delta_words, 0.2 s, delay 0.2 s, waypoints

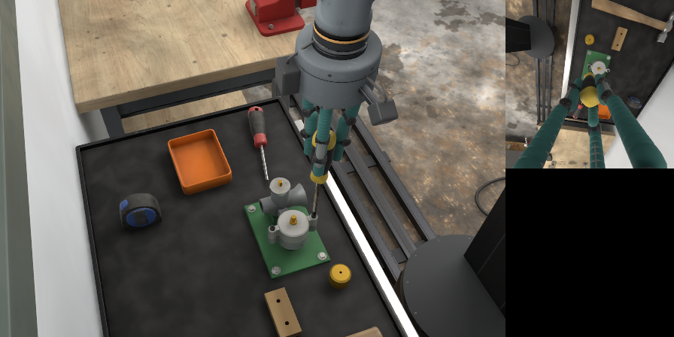R 88 571 479, -2 100 -1, -27 -2 -96, 31. Base. Camera 1775, -2 78 62, 100 2 0

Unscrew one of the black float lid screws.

R left 2 down 2 near 1 ccw 55 close 30 B500501500
